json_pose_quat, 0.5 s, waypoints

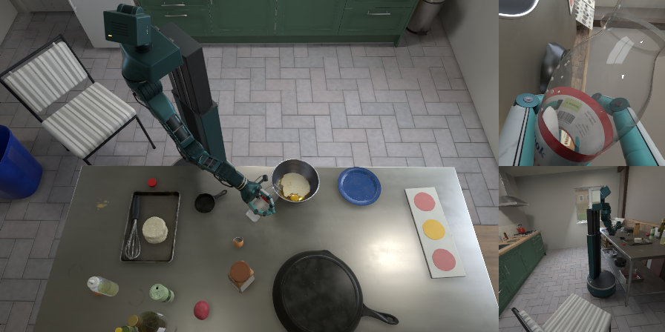R 35 684 1059, -1 100 -9, 44 9 89, 8, tips 0 -25 148, 5 3 145, -5 3 146. Base. Camera 399 979 2306, -31 -36 -88, -72 69 -2
{"arm": {"position": [0.035, 0.684, 1.059], "rotation": [0.158, -0.164, -0.721, -0.654], "gripper": 0.008, "thumb": [0.000, -0.025, 0.148], "index": [0.005, 0.003, 0.145], "middle": [-0.005, 0.003, 0.146]}, "base": [0.000, 0.000, 0.000]}

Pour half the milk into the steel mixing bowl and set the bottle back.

{"arm": {"position": [0.075, 0.678, 1.059], "rotation": [0.254, -0.255, -0.688, -0.630], "gripper": 0.016, "thumb": [0.000, 0.000, 0.137], "index": [-0.021, -0.012, 0.123], "middle": [0.021, -0.012, 0.123]}}
